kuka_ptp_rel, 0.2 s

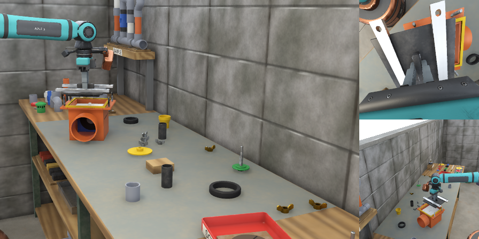R joints -33 0 94 0 86 37, 561 325 235, 0 0 -100, 7 100 0, 16. Camera 780 -1529 547, 9 97 -24, 100 -9 2

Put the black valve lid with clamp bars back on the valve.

PTP_REL {A1 -2.04, A2 1.76, A3 -1.83, A4 -0.02, A5 0.15, A6 1.55}
GRIP(0.3)
